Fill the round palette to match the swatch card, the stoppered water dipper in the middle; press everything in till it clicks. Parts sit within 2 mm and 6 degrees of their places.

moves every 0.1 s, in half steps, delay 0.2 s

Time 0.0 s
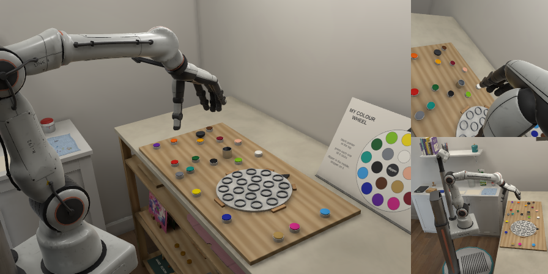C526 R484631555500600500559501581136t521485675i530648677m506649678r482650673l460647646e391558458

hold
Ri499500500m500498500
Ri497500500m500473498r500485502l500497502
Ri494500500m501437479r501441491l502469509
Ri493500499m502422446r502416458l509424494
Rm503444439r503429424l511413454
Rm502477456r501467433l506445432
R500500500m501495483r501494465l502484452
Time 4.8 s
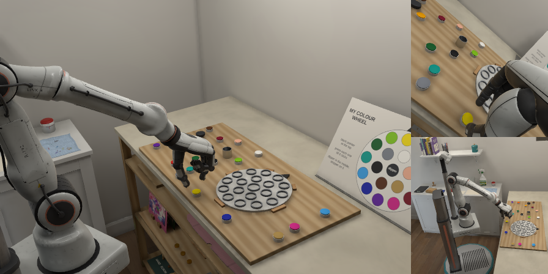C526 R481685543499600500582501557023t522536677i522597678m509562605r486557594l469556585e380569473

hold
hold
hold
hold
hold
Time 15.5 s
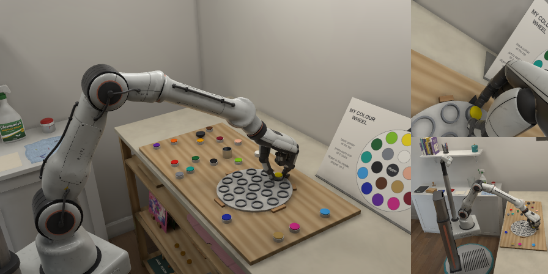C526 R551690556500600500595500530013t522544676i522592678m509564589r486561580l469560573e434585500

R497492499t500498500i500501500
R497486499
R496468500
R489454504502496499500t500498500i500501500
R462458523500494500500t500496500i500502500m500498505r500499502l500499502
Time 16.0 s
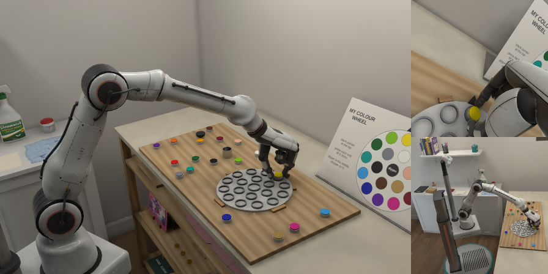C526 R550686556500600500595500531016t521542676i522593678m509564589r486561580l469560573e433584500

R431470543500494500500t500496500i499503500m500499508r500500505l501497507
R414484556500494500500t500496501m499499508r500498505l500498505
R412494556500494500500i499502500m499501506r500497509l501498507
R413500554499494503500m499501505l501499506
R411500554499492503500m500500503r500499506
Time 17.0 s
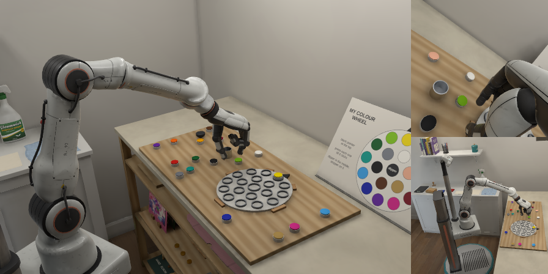C526 R509680583501600500591499541023t521536677i521598678m509563602r486557594l470556584e412576499

R445518536501494502500m500500502
R468522518
R489518504501498504500
R497510499m500500501
R499504498
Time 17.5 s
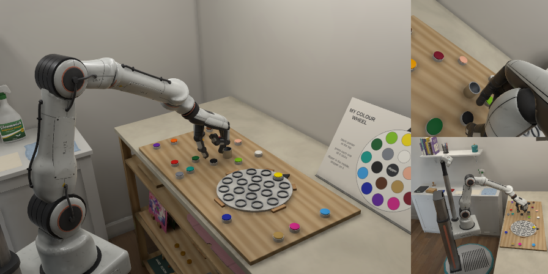C526 R497685592500600500589500545023t521536677i521598678m509562605r486557594l470556584e409576500

hold
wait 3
R501498497
hold
R501498497
hold
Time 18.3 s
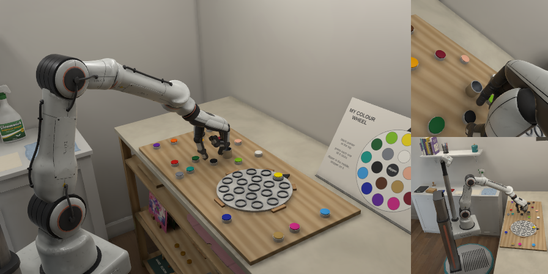C526 R497685592500600500589500545023t521536677i521598678m509562605r486557594l470556584e410576500

hold
R499514498
R499530498t500504500i500498500
R499530498t500509500i500492500
R500518500t500505500i500489500
R499508498t500505500i500495500
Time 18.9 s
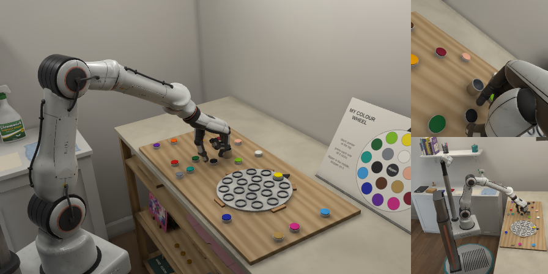C526 R497690592500600500589500545018t521540677i521596678m509562605r486557594l470556584e411577502

Rt500500499
Rt501505499i501497499m500500499r500500499
Rt501508498i501492498m500500496r500500496l500500497
R499492498t501510497i501490497m500499495l501500496
R499480498t501509498m500500495r500500496
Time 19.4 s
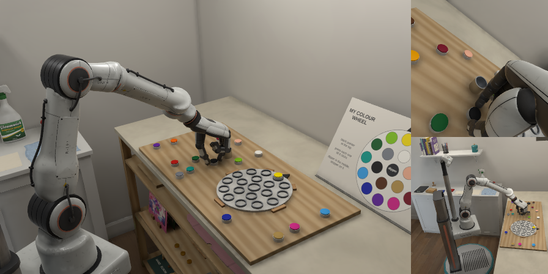C526 R497691592500600500589500545012t521543676i522590678m509562604r486557593l470556584e411577502

R504460492500496500500t501510498m500500495r500500496l501501496
R510446481499494498500m500500496r500500496
R527450453500492500500m500500496r500501496l500501497
R545464426500490500500m500500496r500501496l500501497
R556482411500488500500
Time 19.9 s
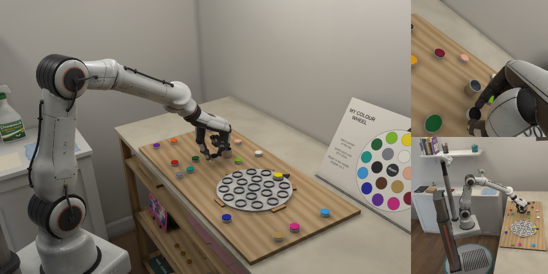C526 R500682587500600500587500548011t521544677i522589678m509562597r486557586l470557578e408575497

R557494406500488500500m500500496r499501496l500501497
R559500406500490500500m500500496l500501497
R556502409498490501500
R547510420498490501500m500501497r500502498l500501498
R535518440499492498500
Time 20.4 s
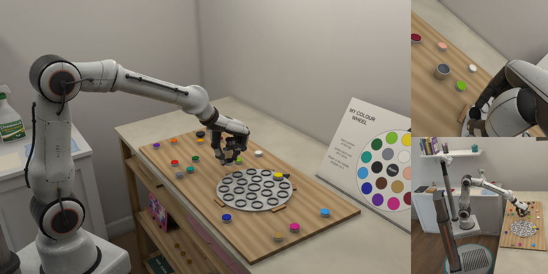C526 R515680562500600500582500558011t521544677i522590678m510563591r486558581l469559573e409575490

R520522467499496498500
R508520486r500502499
R499510496497498499500
R497502499
hold
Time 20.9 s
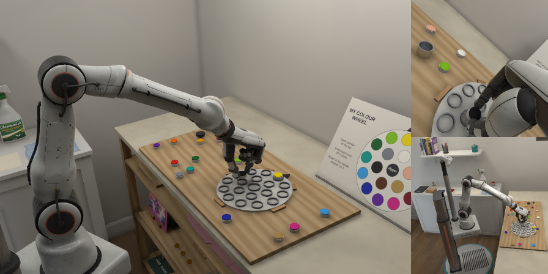C526 R520685554500600500579500561012t521544677i522590678m510564589r486561580l469559572e413575490

hold
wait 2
R498498501
hold
hold
R497500499
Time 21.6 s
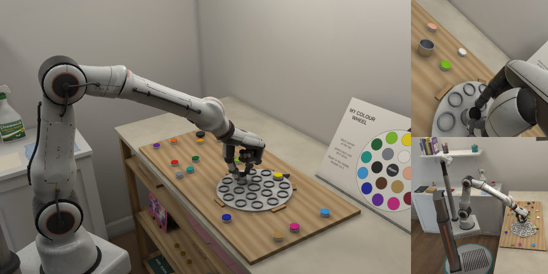C526 R520685554500600499579500561012t521544677i522590678m510564589r486561579l469559572e413575490

hold
Rt501512497i502488497m500500501
R499508498t502519494i503482495r499500501l501500501
R499518498t502522493i504479494r499500500
R497520499t502522493i503479493
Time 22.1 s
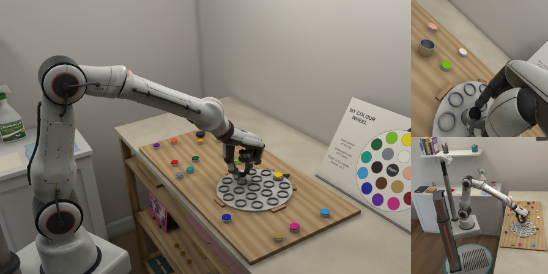C526 R520686554500600499579500561011t521544676i522589678m510563589r486561580l469559572e413575490

R497518499i503478493
R497516499502500499500m500501499
R497518499
R497524497
R497528497
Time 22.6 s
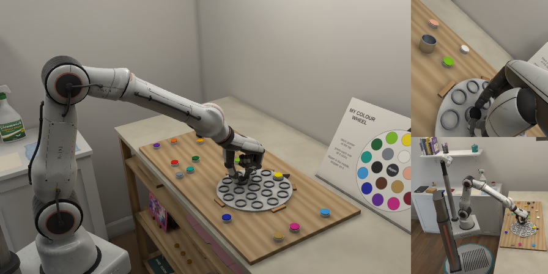C526 R520690554501600500579499561011t521545676i522589678m510564589r485561580l469559573e414576491

R495528498
hold
hold
R497512499t502516496i503484496
R497500499t501506499i501494499l500500499
R497498499t500499500i500501500l500500501
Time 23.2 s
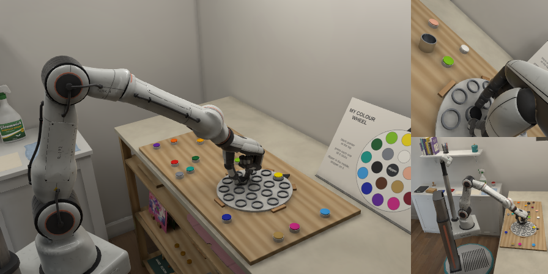C526 R520690554501600500579499561011t521544676i522589678m510564589r485561580l469559573e414576491

R498496501t500499500l500500501
R498494501t500498500i500501500l501500500
R500488500t500498500i500501500l501500500
R499470503t500498500i500502500
R500454511m500500501r500500501
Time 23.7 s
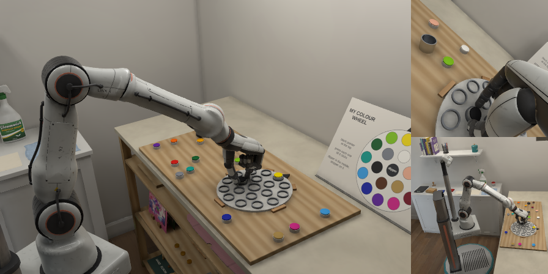C526 R520689554500600500579500561015t521542676i522592678m510564589r485561580l468559573e414576491

R500458545t501496500i500504500m500500503r500500504l500500504
R500476579t501496500m499497510r500499506l501497507
R500488598t501496500i500503500m499499508r500498505l502495506
R499496601t500498500m499501507r501495506l501497506
R499498605m500501505r501497506l501499505
